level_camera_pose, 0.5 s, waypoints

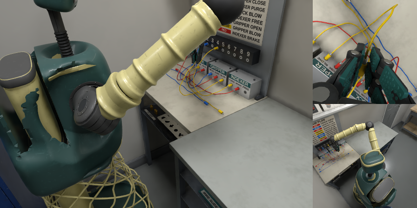R 171 516 1168, -1 100 0, -88 -1 48, 12. Base. Camera 1585, -5 56 83, 100 9 0
R543629542499600500412499548012 B500500500

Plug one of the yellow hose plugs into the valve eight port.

R580626529500600500452500588000
